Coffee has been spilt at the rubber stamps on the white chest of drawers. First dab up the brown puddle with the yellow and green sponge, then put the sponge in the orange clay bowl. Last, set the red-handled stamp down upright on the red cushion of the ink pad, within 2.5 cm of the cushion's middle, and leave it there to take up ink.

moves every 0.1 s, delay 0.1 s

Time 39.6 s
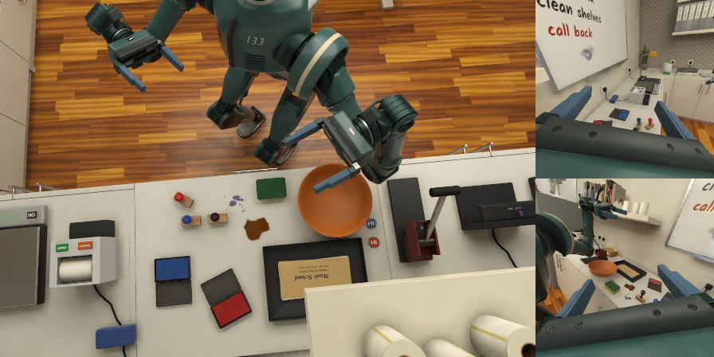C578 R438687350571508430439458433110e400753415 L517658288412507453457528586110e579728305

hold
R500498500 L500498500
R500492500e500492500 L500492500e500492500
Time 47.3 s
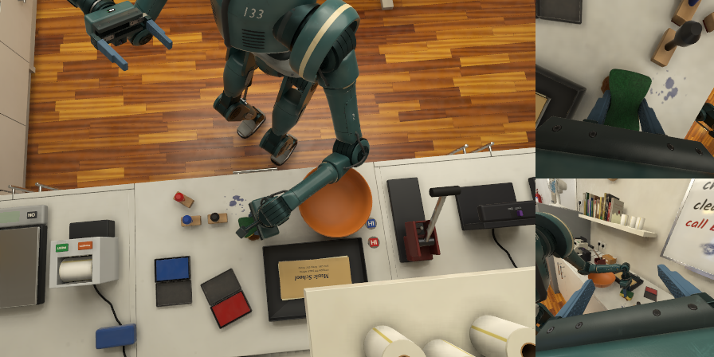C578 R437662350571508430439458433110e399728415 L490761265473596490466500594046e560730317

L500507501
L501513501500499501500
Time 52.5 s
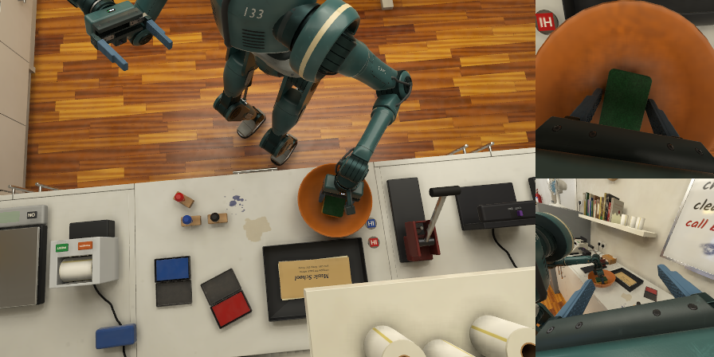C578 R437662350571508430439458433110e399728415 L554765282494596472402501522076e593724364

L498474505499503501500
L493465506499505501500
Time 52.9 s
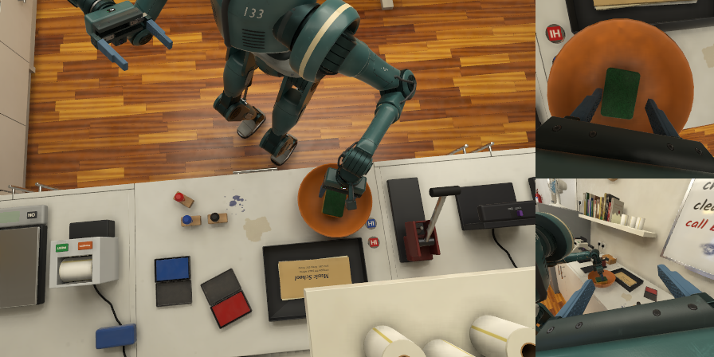C578 R438662350571508430439458433110e399728415 L550750285490595470404499529076e595722361

L465480490497514504497
L455490488497515504500
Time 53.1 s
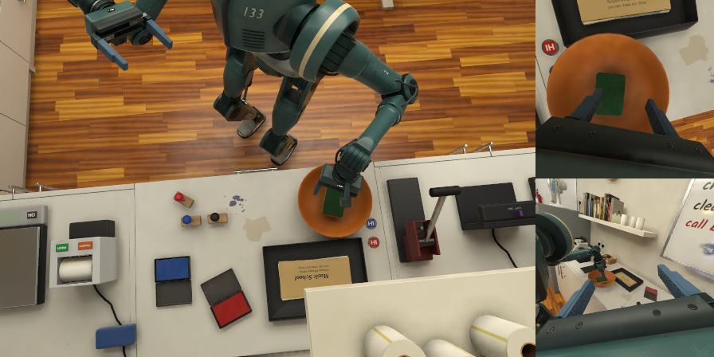C578 R438662350571508430439458433110e399728415 L542745283484594469408498539073e595721354

L447496491496515504500
L444498497496514504500
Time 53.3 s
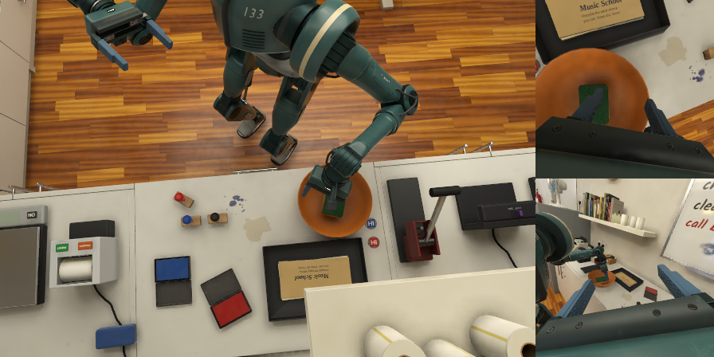C578 R438662350571508430439458433110e399728415 L531744281478593469413497550073e594721346

L443499501497513505500
L443498504497513505500e482506468
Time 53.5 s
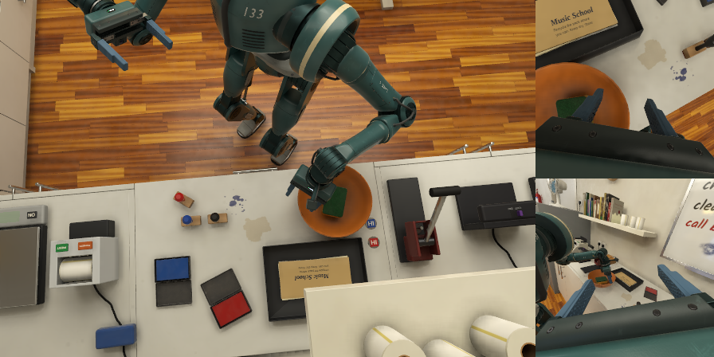C578 R438662350571508430439458433110e399728415 L518744281473591469419495559073e591722339

L444497507497514505500e478507470
L445495511496514505500e476508473
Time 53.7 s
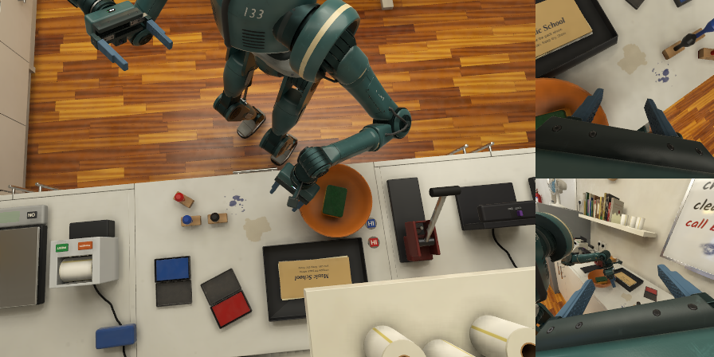C578 R438662350571508430439458433110e399728415 L506743283467589470426495567073e586723332

L447495512496513505500e473509476
L448496509497513505500e469511478
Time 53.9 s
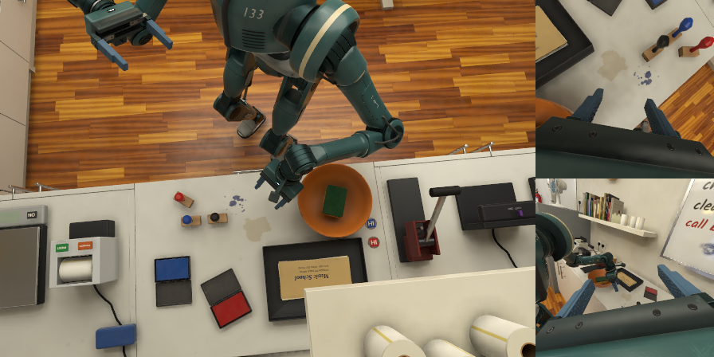C578 R438662350571508430439458433110e399728415 L494742285461587471433495574073e580725326

L448497505497514504500e465511480
L446498503497514505500e461512482
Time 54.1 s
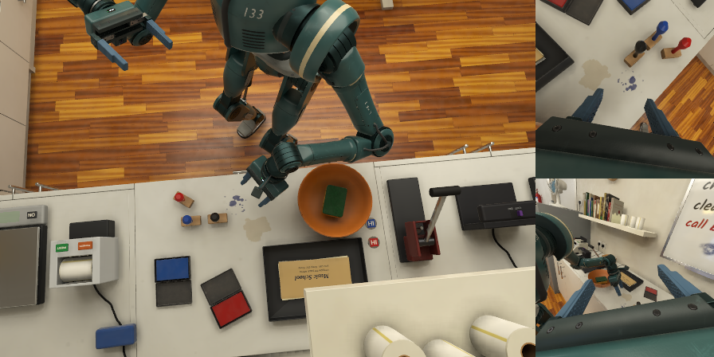C578 R438662350571508430439458433110e399728415 L483742286456586473441495581073e572727321

L445499501497514505500e460511485
L446499500496513505500e459509487
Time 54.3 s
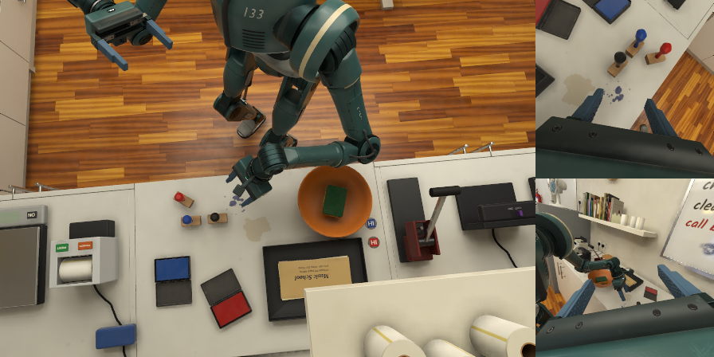C578 R438662350571508430439458433110e399728415 L471741287451584476450495587073e563730318

L446499500496513505497e459506489
L447500501497513504500e460504490
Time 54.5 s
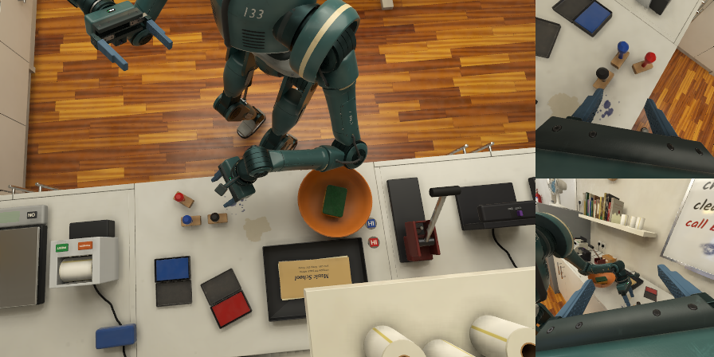C578 R438662350571508430439458433110e399728415 L460741287446582479459497591070e554731315

L449500500497513504500e462502492
L456502500497512504500e469502495
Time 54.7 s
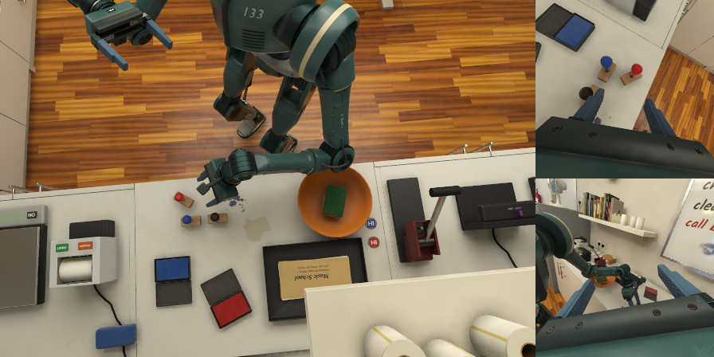C578 R437662350571508430439458433110e399728415 L448741287442580483469498595070e546731313

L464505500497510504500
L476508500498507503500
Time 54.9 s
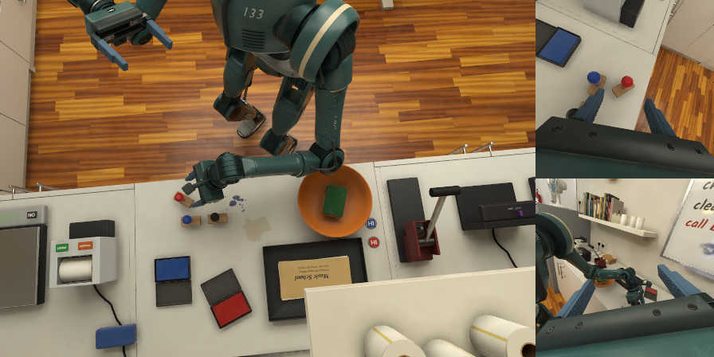C578 R437662350571508430439458433110e399728415 L440742287439578486476499597070e540731312

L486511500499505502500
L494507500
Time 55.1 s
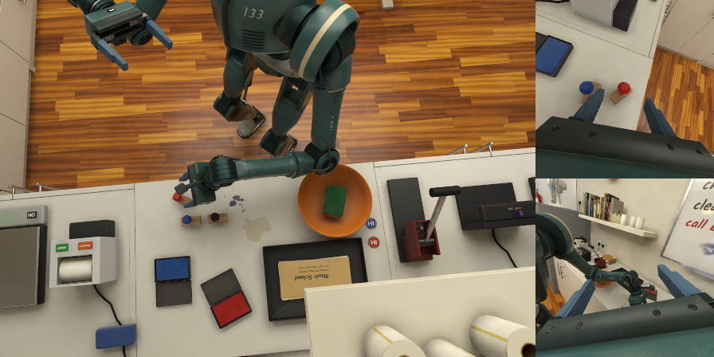C578 R437662350571508430439458433110e399728415 L437745287438577488480500598070e538732313

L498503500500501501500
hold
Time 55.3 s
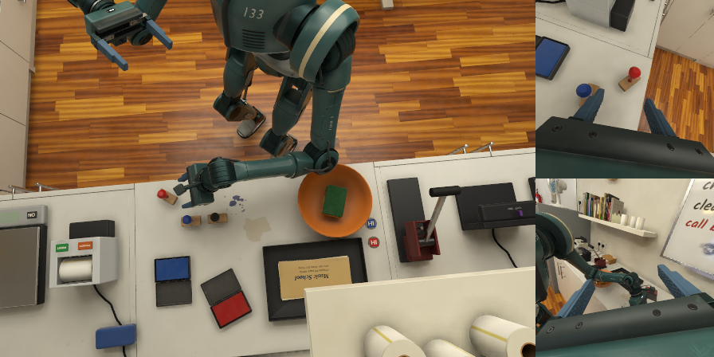C578 R437662350571508430439458433110e399728415 L437745287437577488481500598070e538732313

hold
L490499502500498498500
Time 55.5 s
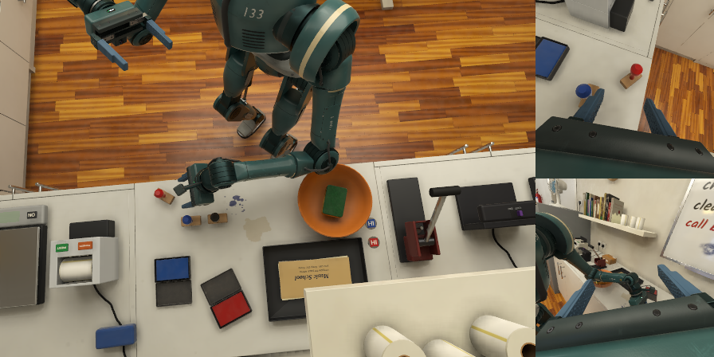C578 R437662350571508430439458433110e399728415 L437745287437577488481500598070e538732313

L480499504500495496500
L478500504500495496500
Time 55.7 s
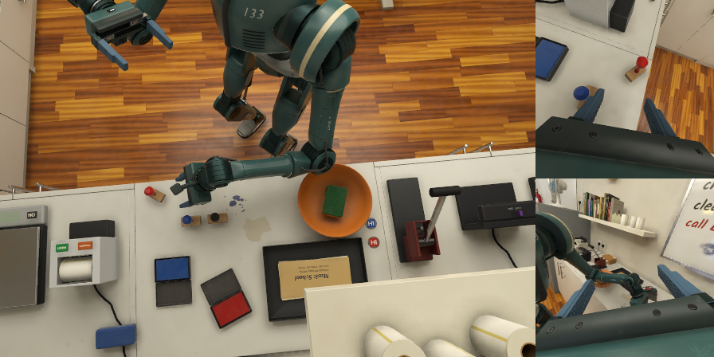C578 R438662350571508430439458433110e399728415 L432745288440579486478500597070e533732313

L482500503501496497500
L490499501501498498500
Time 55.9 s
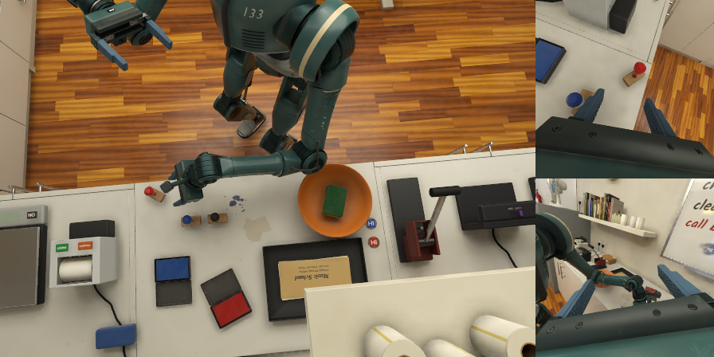C578 R437662350571508430439458433110e399728415 L428745288442580485475500597070e528731313

hold
hold
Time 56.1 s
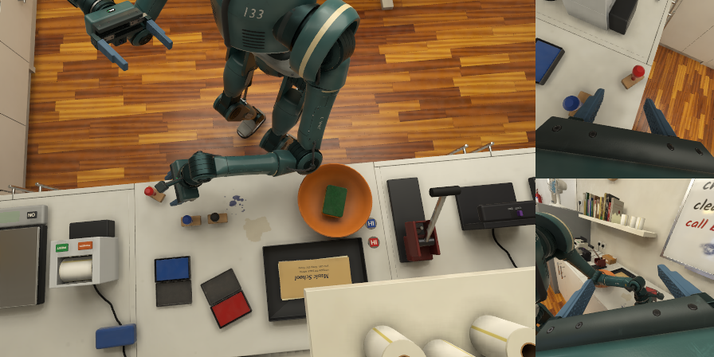C578 R437662350571508430439458433110e399728415 L427745288443581485474500597070e526731313

hold
L490500502500499500500
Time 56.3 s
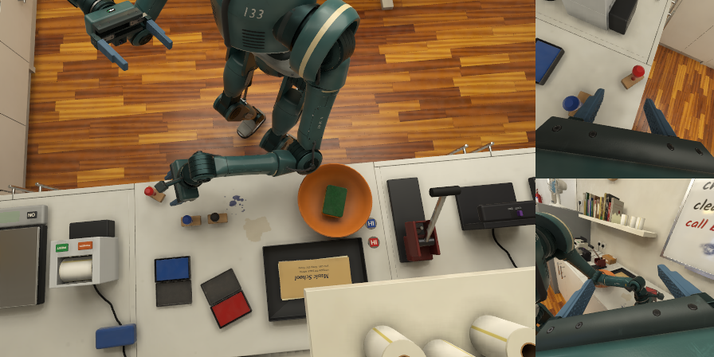C578 R437662350571508430439458433110e399728415 L427745288443581485474500597070e526731313

L480501504500498500500
L476500505500498501500
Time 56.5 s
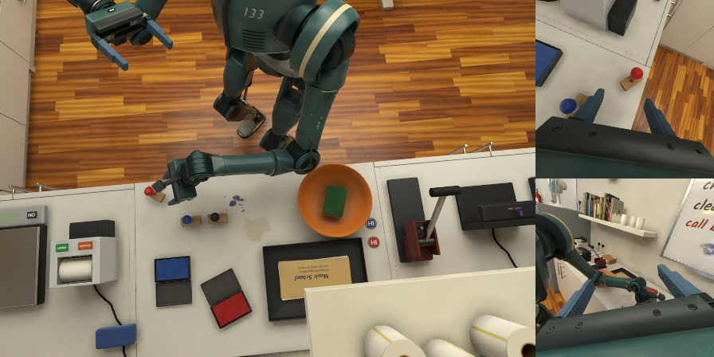C578 R438662350571508430439458433110e399728415 L423745289443581484473500596070e522730313

L476500504500498501500
L479500503
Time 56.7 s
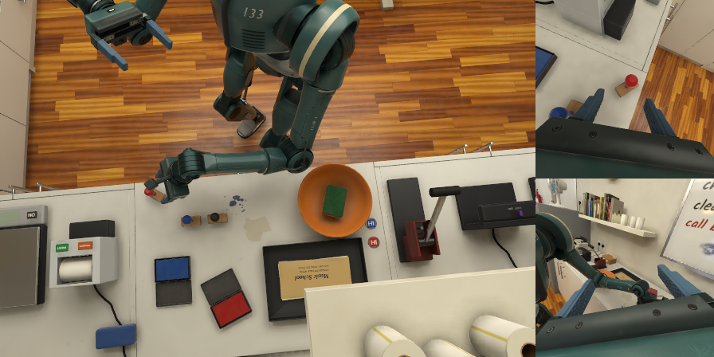C578 R438662350571508430439458433110e399728415 L418745290443580483471500596070e518730314

L484500503500499500500
L491499502
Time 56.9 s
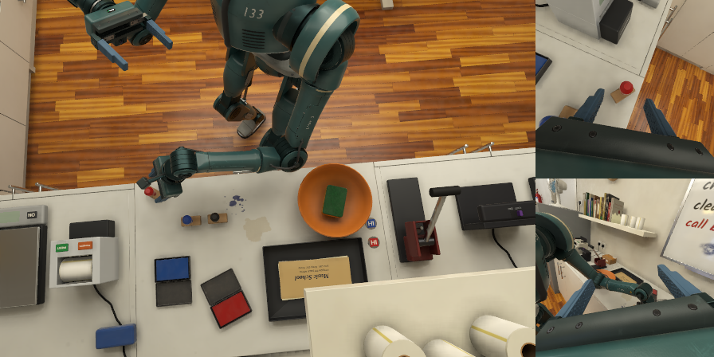C578 R437662350571508430439458433110e399728415 L414745291443580483471500596070e514729314

hold
hold
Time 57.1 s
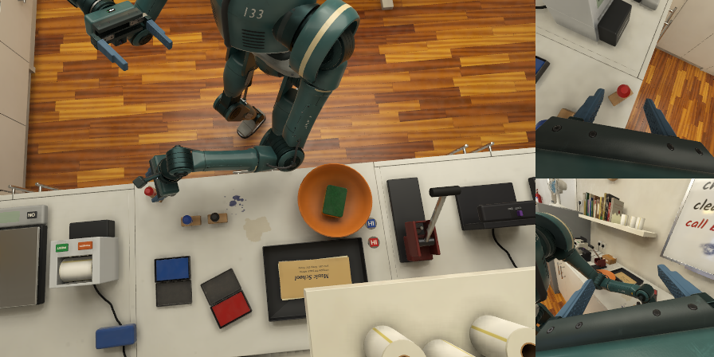C578 R437662350571508430439458433110e399728415 L413745291443580483471500596070e514729314

hold
L494511498
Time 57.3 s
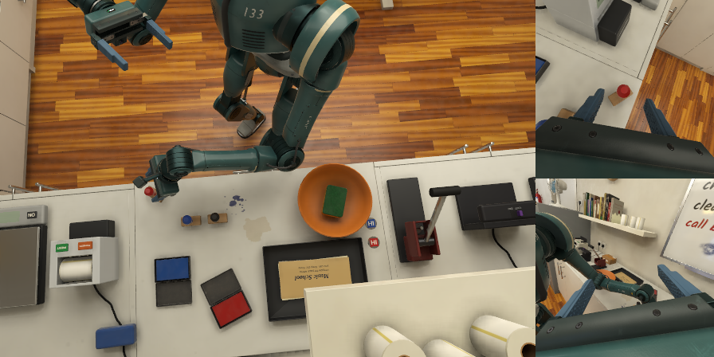C578 R437662350571508430439458433110e399728415 L413745291443580483471500596070e514729314

L487520496499500500486
L484524496
